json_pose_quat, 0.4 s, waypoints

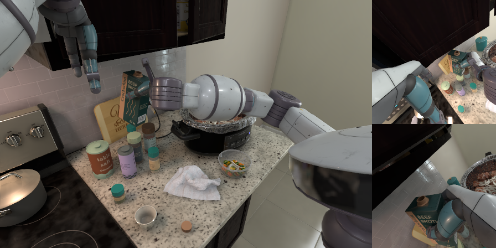R 846 55 323, 79 48 -39, 48 -87 -11, 51, tips 21 22 153, 30 93 154, 6 93 154. L 657 224 467, 0 0 -100, -100 0 0, 119, tips 21 14 152, 30 -130 154, 6 -130 154. Camera 136 278 620, 73 -45 -51, -52 -85 0
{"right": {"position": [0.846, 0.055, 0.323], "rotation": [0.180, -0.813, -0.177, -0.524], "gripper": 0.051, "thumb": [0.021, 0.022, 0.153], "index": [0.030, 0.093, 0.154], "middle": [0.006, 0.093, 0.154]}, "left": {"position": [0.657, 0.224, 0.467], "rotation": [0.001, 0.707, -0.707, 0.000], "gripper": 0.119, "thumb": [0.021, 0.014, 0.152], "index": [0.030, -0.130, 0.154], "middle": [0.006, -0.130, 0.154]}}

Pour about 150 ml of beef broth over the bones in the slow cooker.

{"right": {"position": [0.811, -0.015, 0.340], "rotation": [0.247, -0.849, -0.125, -0.450], "gripper": 0.036, "thumb": [0.025, 0.048, 0.148], "index": [0.030, 0.075, 0.150], "middle": [0.006, 0.082, 0.151]}, "left": {"rotation": [0.000, 0.707, -0.707, 0.000]}}
